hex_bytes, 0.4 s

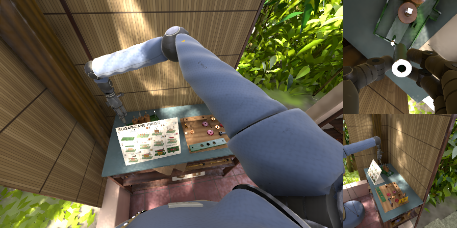R -377 616 586, 2 100 2, 80 -1 -59, 18, tips 0 -22 176, 15 20 178, -15 18 178. Base. Head -13 46. Camera 869, 0 72 69, 100 0 0

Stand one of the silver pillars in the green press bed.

84F7708427F07E6800FA4800800800800800800800800800800800800800800
